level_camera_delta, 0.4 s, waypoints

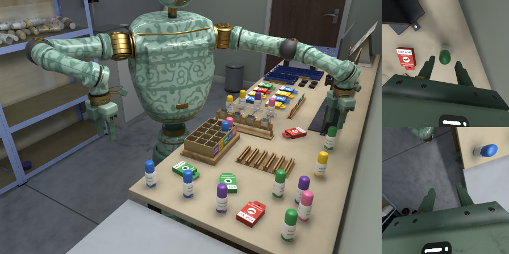R -297 510 898, 1 100 1, 79 0 -61, 51. L 568 572 1074, 0 100 0, 24 0 -97, 50. Base. Camera 697, -1 48 88, 100 2 0

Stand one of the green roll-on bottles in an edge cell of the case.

R500500500 L498541500499501500500 B500500500
